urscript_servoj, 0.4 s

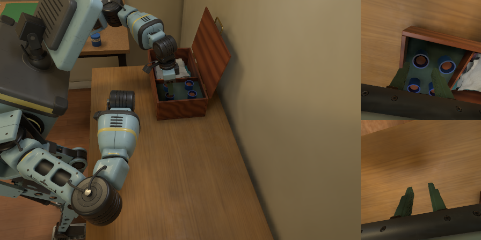R joints 135 49 -86 129 -76 95 -98, 391 -187 140, 0 0 -100, 1 100 0, 32. L joints 143 19 -103 83 102 -82 60, 589 79 148, 13 0 -99, 2 100 0, 46. Torso joints 310. Base. Camera 407 -810 959, 18 64 -74, 98 -19 7
servoj([2.3590, 0.8551, -1.5072, 2.2546, -1.3236, 1.6566, -1.7142]) # right
rq_move(181) # right
servoj([2.4930, 0.3355, -1.8006, 1.4481, 1.7874, -1.4351, 1.0544]) # left
rq_move(147) # left
set_torso([0.310])
set_base([0.000, 0.000, 0.0000])

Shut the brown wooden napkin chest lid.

servoj([2.5010, 0.3332, -1.7930, 1.4433, 1.7951, -1.4486, 1.0523]) # left
